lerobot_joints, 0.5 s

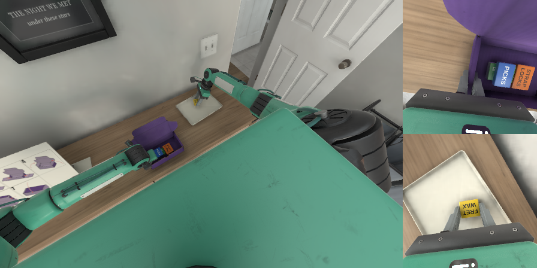R joints 39 34 -37 53 72 -70 -75, 687 -367 23, 13 41 -90, 95 -30 1, 43. L joints 50 28 -95 104 35 -76 87, 463 66 24, 23 0 -97, 2 -100 0, 9. Torso joints 884. Base. Camera 111 -36 767, 41 -26 -87, -53 -85 0
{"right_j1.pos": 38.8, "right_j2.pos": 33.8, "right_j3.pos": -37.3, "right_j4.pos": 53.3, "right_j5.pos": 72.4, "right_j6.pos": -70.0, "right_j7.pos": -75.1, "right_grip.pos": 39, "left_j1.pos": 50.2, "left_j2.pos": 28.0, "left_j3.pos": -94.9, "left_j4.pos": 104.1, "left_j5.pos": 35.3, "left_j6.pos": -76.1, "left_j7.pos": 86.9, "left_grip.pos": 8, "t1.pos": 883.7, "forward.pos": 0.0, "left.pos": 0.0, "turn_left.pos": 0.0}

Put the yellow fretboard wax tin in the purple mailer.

{"right_j1.pos": 34.2, "right_j2.pos": 39.6, "right_j3.pos": -36.5, "right_j4.pos": 70.9, "right_j5.pos": 72.4, "right_j6.pos": -74.0, "right_j7.pos": -66.5, "right_grip.pos": 36, "left_j1.pos": 50.2, "left_j2.pos": 27.9, "left_j3.pos": -94.8, "left_j4.pos": 103.3, "left_j5.pos": 36.8, "left_j6.pos": -75.7, "left_j7.pos": 86.1, "left_grip.pos": 0, "t1.pos": 883.2, "forward.pos": 0.1, "left.pos": 0.0, "turn_left.pos": 0.0}
